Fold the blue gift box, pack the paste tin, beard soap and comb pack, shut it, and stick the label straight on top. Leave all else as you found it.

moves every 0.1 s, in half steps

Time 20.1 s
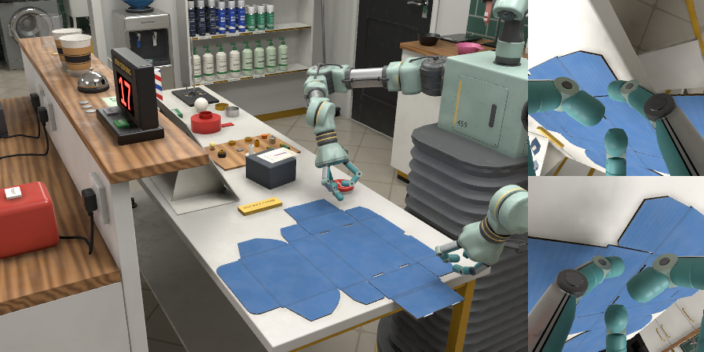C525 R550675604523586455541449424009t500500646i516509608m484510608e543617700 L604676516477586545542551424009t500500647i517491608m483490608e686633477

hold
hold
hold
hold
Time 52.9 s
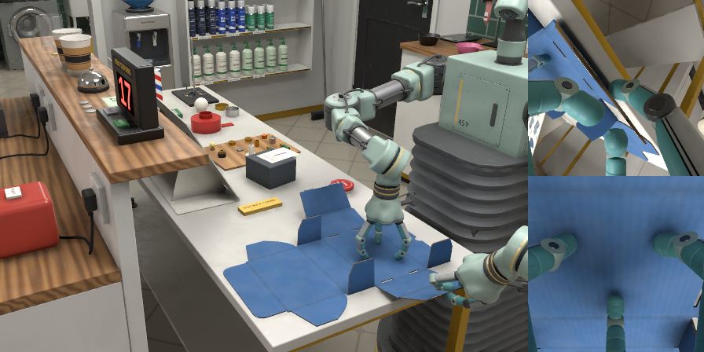C525 R565680542500600499494499400073t500455647i538521646m461522646e546615610 L589671487471577557535564431010t500501648i517491608m483490608e673626475

Rm500502502 L477488547
L479506546
L479520542t500498499
Ri503504501m499502501 L483526536
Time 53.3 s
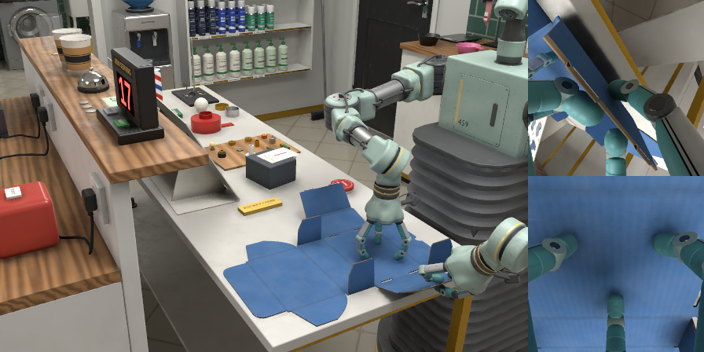C525 R565680542500600499494499400073t500455647i538521647m461522647e546615610 L586672493471577557535563431010t500500647i517491608m483490608e672628475

L485524531
Ri504504502 L489502525
Rt500501500 L488476523
Rm499503501 L486452528495500498500
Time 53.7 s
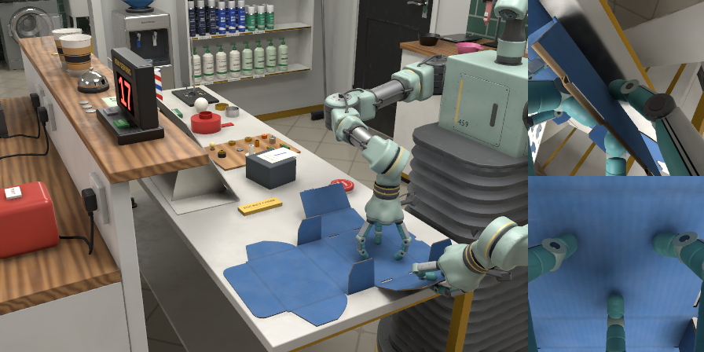C525 R565680542500600499494499400073t500455647i538522647m461522647e546615610 L584672497471577557535564431010t500501647i517491608m483490608e670630476

Ri504505502 L481438537489500496500
Ri504505501 L476436550486500493500t500497498
Ri505505501 L471438559483500492500
L469448564483500492500
